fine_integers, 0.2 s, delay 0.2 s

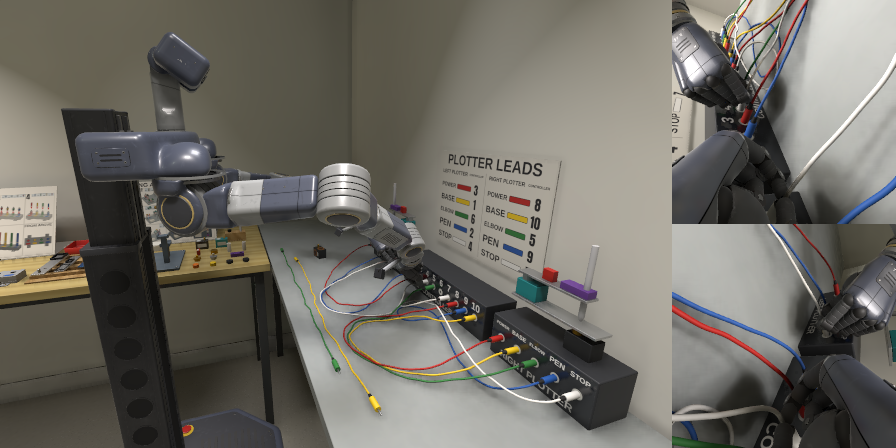R 656 -106 41, 56 -3 -83, 0 100 -4, 0, tips 18 38 105, 19 51 107, 7 45 63, -10 42 56, -22 42 51. L 658 81 41, 51 3 -86, 1 100 3, 0, tips 19 -38 105, 19 -52 108, 6 -45 63, -10 -42 56, -22 -41 51. Base. Camera 153 -912 486, 29 92 -27, 95 -30 -1
65597,-10638,4119,-193,25467,-441,0,1824,3772,10463,1931,5139,10675,672,4463,6290,-1042,4187,5634,-2178,4156,5104,65771,8121,4102,185,26031,410,0,1923,-3821,10465,1942,-5218,10752,644,-4456,6300,-1045,-4207,5596,-2177,-4129,5092,0,0,0

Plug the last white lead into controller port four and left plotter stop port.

66787,-10946,4264,-151,25458,-435,0,2013,5589,9431,2338,3368,9464,671,4415,6327,-1057,4197,5633,-2109,4077,5163,66810,8392,4264,135,26025,410,44,1989,-5687,9397,2319,-3385,9419,644,-4384,6354,-1069,-4233,5567,-2105,-4051,5148,-60,-3,-2
